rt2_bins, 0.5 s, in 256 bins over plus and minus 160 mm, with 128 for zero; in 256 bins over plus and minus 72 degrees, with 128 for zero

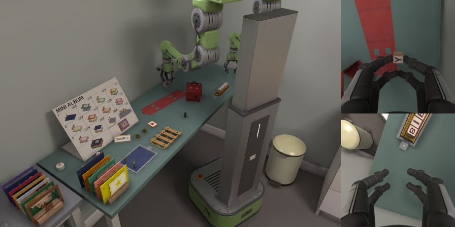R 420 -340 90, 0 0 -100, 63 78 0, 39, tips 18 -28 147, 18 28 147, -18 27 146, -18 -27 146. L 518 167 98, 0 0 -100, 99 14 0, 16, tips 18 16 146, 18 -17 146, -18 -6 142, -18 6 142. Base. Camera -874 966 925, 71 -42 -56, -52 -85 -2

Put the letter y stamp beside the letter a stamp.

0 128 128 128 128 128 128 176 128 128 128 128 128 128 128 128 128 128 128 128 114 66 136 128 128 53 251 128 128 128 128 128 128 128 128 128 128 128 128 128 128 128
